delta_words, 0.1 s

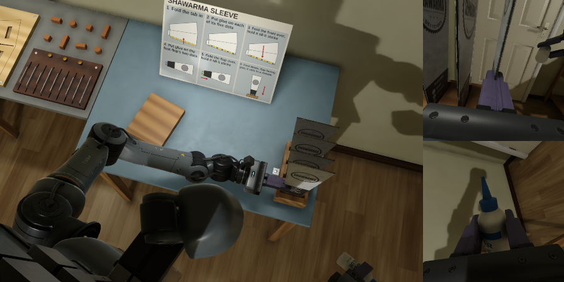R 415 1177 47, 71 54 45, -23 78 -58, 39. L 224 1196 302, 96 2 -27, -27 0 -96, 2. Base. Camera 2091, 0 94 35, 100 0 0

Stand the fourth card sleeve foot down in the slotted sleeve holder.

R right 0 close 38 L right 1 down 15 away 1 tipaway 0 close 2
